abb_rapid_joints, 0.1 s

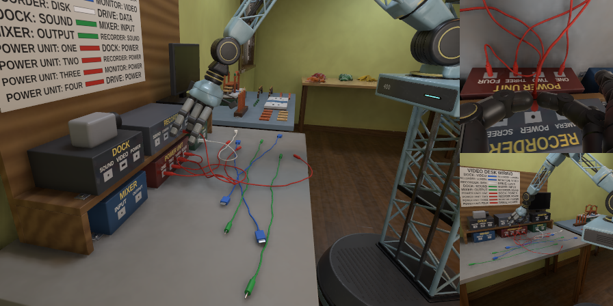R joints 13 47 12 99 -15 12 -65, 856 -33 149, 40 6 -92, 26 95 17, 4, tips 0 -17 158, 30 91 178, 0 11 162, -30 91 178. Torso joints 583. Camera 847 884 421, -12 -93 -35, -99 12 2
MoveAbsJ [13.1,46.9,12.3,99.0,-15.1,12.2,-64.9], vmax, fine, tool0;
g_MoveTo 3.8;
Set_thumb [0.0,-16.6,157.9];
Set_index [30.3,91.3,177.8];
Set_middle [0.0,10.5,161.5];
Set_ring [-30.3,91.4,177.6];
Set_torso [582.8];

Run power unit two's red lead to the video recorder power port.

MoveAbsJ [13.7,48.2,12.9,96.6,-15.3,13.5,-65.5], vmax, fine, tool0;
g_MoveTo 0.0;
Set_thumb [0.0,-6.4,151.8];
Set_index [30.3,93.3,176.8];
Set_middle [0.0,-5.4,151.5];
Set_ring [-30.3,93.4,176.6];
